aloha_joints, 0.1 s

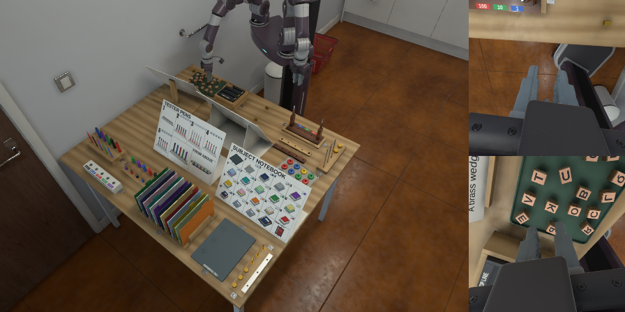R joints -21 45 25 75 1 34 44, 486 -23 100, -1 1 -100, -41 -91 -1, 22. L joints 72 0 16 131 -1 34 -51, 138 431 269, -1 0 -100, 35 -94 -1, 23. Torso joints 793. Base. Camera 1013 1646 1420, -24 -59 -77, -91 41 -3
[1.252, -0.005, 0.272, 2.288, -0.020, 0.588, -0.882, 0.25, -0.364, 0.793, 0.438, 1.310, 0.024, 0.601, 0.768, 0.24, 0.793, 0.000, 0.000, 0.000]

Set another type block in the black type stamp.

[1.251, -0.004, 0.272, 2.288, -0.022, 0.588, -0.880, 0.25, -0.236, 0.905, 0.386, 1.186, 0.016, 0.659, 0.361, 0.24, 0.793, 0.000, 0.000, 0.000]
